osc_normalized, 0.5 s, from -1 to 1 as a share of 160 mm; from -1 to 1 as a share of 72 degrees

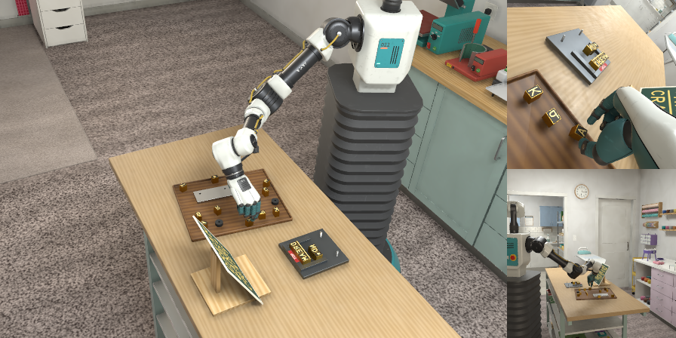R 478 -487 51, 0 0 -100, 80 60 0, 12, tips 15 28 124, 15 67 126, 6 43 74, -10 40 66, -21 39 60. Base. Camera 1729 -578 1204, -79 6 -61, 5 100 4

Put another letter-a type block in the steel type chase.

[-0.010, 0.013, -0.121, 0.002, 0.001, 0.000, 0.74, 0.000, 0.000, 0.000, 0.000, 0.000, 0.000, 0.000, 0.000, 0.000, 0.000, 0.000, 0.000, 0.000, 0.000, 0.000, 0.000, 0.000, 0.000]
